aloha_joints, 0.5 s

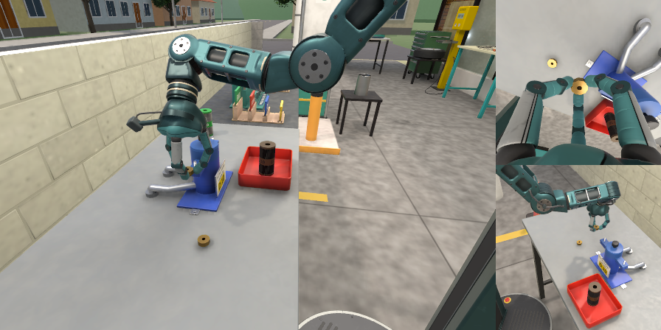R joints -20 28 69 40 -104 84, 469 218 155, 0 1 -100, 55 -84 0, 21, tips 0 -17 152, 18 10 152, -16 9 151. Torso joints 839. Base. Camera 26 518 461, 57 -65 -49, -75 -66 1
[-0.352, 0.489, 1.204, 0.706, -1.807, 1.472, 0.14, 0.000, -0.017, 0.152, 0.018, 0.010, 0.152, -0.016, 0.009, 0.151, 0.839, 0.000, 0.000, 0.000]

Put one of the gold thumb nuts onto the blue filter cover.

[-0.226, 0.623, 0.993, 0.654, -1.901, 1.237, 0.04, 0.000, -0.008, 0.148, 0.006, 0.002, 0.146, -0.007, 0.004, 0.147, 0.839, 0.000, 0.000, 0.000]
